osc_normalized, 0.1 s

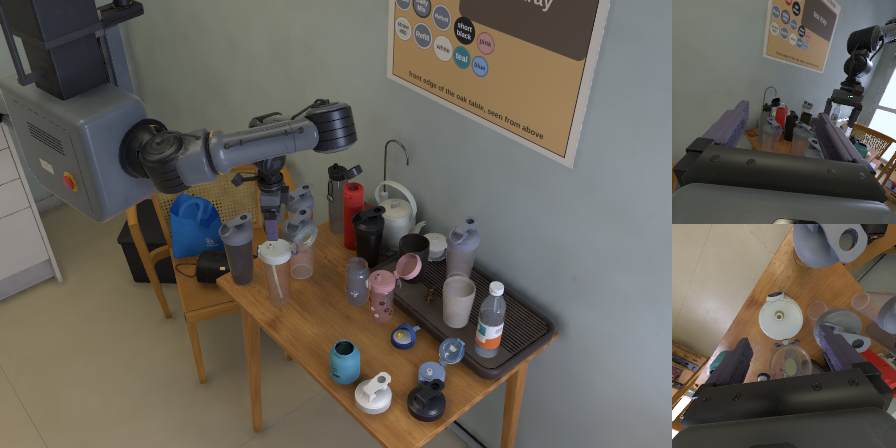R 336 -220 273, 0 0 -100, 77 63 0, 94. L 311 147 354, 70 -69 17, -70 -71 0, 94. Base. Camera -643 -1297 1410, 59 52 -62, 65 -76 -2

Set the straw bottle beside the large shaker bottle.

[-0.003, -0.005, -0.010, 0.000, 0.000, 0.000, -0.99, 0.000, 0.000, 0.000, 0.000, 0.000, 0.000, -1.00, 0.000, 0.000, 0.000]
